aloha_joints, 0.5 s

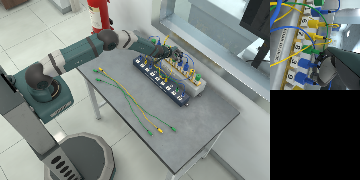R joints 14 74 60 -13 -65, 829 -214 977, 40 -66 -64, 84 54 -3, 1, tips 15 36 105, 18 58 109, 7 45 63. Torso joints 805. Base. Camera -71 -766 2125, 38 42 -82, 73 -68 -1
[0.241, 1.297, 1.050, -0.224, -1.131, 0.01, 0.015, 0.036, 0.105, 0.018, 0.058, 0.109, 0.007, 0.045, 0.063, 0.805, 0.000, 0.000, 0.000]

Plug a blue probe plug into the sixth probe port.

[0.251, 1.332, 1.029, -0.222, -1.145, 0.00, 0.021, 0.057, 0.092, 0.023, 0.036, 0.092, 0.007, 0.045, 0.064, 0.804, 0.000, 0.000, 0.000]
